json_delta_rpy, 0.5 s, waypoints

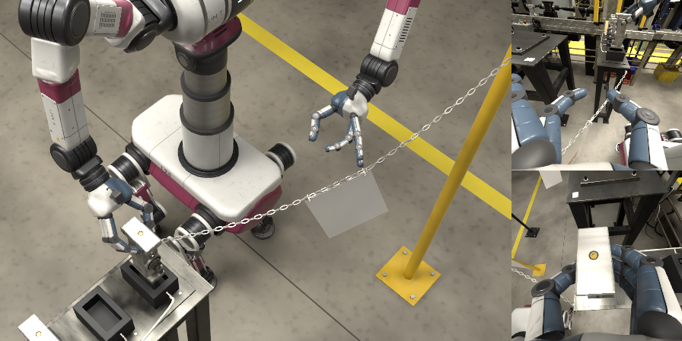R 367 -523 211, 77 0 -64, -1 -100 0, 34, tips 0 -28 145, 23 25 146, 0 25 146, -23 24 146. L 465 -29 180, 6 -95 -29, -100 -6 -1, 30, tips 0 25 145, 23 -103 129, 0 -22 146, -23 -102 129. Camera 1008 -914 1552, -36 43 -83, 73 68 4

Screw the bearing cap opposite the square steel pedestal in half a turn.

{"right": {"position": {"x": 1.3, "y": 0.4, "z": -6.5}, "rotation": {"roll": 0.3, "pitch": -0.7, "yaw": 0.0}, "grip": 0.15, "thumb": {"thumb_x": 0.0, "thumb_y": 31.0, "thumb_z": -12.4}, "index": {"index_x": 0.0, "index_y": -20.3, "index_z": -7.0}, "middle": {"middle_x": 0.0, "middle_y": -14.6, "middle_z": -4.6}, "ring": {"ring_x": 0.0, "ring_y": -21.1, "ring_z": -7.5}}, "left": {"position": {"x": -0.2, "y": 0.4, "z": 0.1}, "thumb": {"thumb_x": 0.0, "thumb_y": -0.5, "thumb_z": -0.1}, "index": {"index_x": 0.0, "index_y": 0.1, "index_z": 0.1}, "middle": {"middle_x": 0.0, "middle_y": 0.4, "middle_z": -0.1}, "ring": {"ring_x": 0.0, "ring_y": -0.1, "ring_z": -0.1}}}
